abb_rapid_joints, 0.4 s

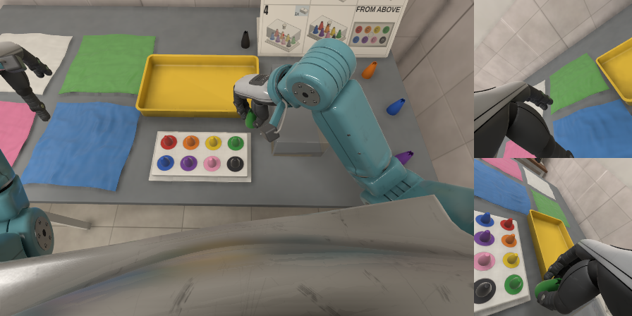R joints 24 16 -32 131 21 -99 14, 399 -80 124, 0 0 -100, 84 54 0, 19, tips 15 27 124, 21 59 126, 4 62 125. L joints 29 19 6 122 14 -109 12, 481 330 182, 0 0 -100, -98 -19 0, 96, tips 15 12 123, 21 -106 124, 4 -106 125. Torso joints 334. Base. Head -9 66. Camera 118 -9 547, 40 -6 -91, -15 -99 0
T_ROB_R: MoveAbsJ [24.3,16.0,-31.9,131.3,21.0,-98.6,13.5], vmax, fine, tool0;
T_ROB_R: g_MoveTo 19.0;
T_ROB_R: Set_thumb [14.9,26.7,124.3];
T_ROB_R: Set_index [21.1,59.4,125.7];
T_ROB_R: Set_middle [4.0,62.0,125.4];
T_ROB_L: MoveAbsJ [29.3,19.0,5.9,122.2,14.2,-109.5,12.0], vmax, fine, tool0;
T_ROB_L: g_MoveTo 96.0;
T_ROB_L: Set_thumb [15.2,12.0,123.1];
T_ROB_L: Set_index [21.2,-105.7,124.2];
T_ROB_L: Set_middle [4.1,-106.2,125.3];
Set_torso [334.2];
Set_base [0.0,0.0,0.0];
Set_head [-8.6,65.8];

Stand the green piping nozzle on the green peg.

T_ROB_R: MoveAbsJ [22.1,13.2,-38.8,126.5,15.1,-92.6,13.9], vmax, fine, tool0;
T_ROB_R: g_MoveTo 4.1;
T_ROB_R: Set_thumb [16.1,37.8,121.7];
T_ROB_R: Set_index [20.4,52.6,123.3];
T_ROB_R: Set_middle [4.1,58.5,124.2];
